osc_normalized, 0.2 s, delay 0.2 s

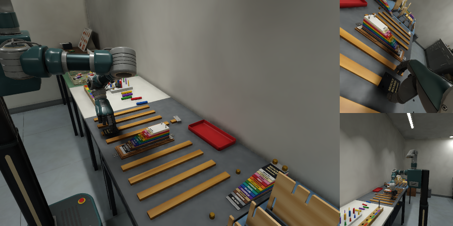R 340 -116 47, 0 -1 -100, -5 -100 1, 62, tips 15 8 125, 24 85 125, 6 85 125, -9 40 66, -21 39 60. Base. Camera 119 -1028 598, 47 75 -47, 85 -53 0

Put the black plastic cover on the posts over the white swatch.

[0.002, 0.003, -0.057, 0.000, 0.000, 0.000, -0.30, 0.000, 0.000, 0.000, 0.000, 0.000, 0.000, 0.000, 0.000, 0.000, 0.000, 0.000, 0.000, 0.000, 0.000, 0.000, 0.000, 0.000, 0.000]
